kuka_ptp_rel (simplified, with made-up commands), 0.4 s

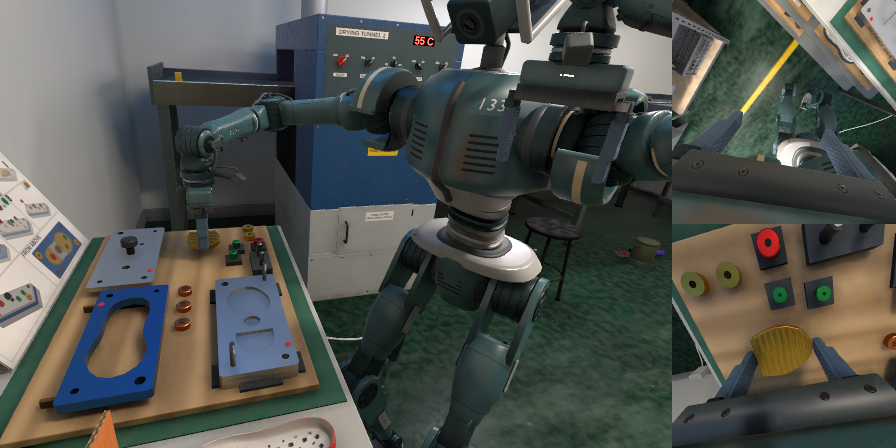R joints 58 74 -66 103 -99 86 54, 416 -404 57, 0 1 -100, 46 89 0, 77. L joints 122 56 -69 136 -42 106 -89, 215 192 334, 0 0 -100, 0 -100 0, 110. Torso joints 386. Base. Camera 772 347 444, -66 -63 -40, -71 70 6

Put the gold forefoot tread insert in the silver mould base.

R: PTP_REL {A1 6.08, A2 -2.18, A3 3.32, A4 2.48, A5 2.86, A6 9.47, A7 -25.25}
R: GRIP(67.3)
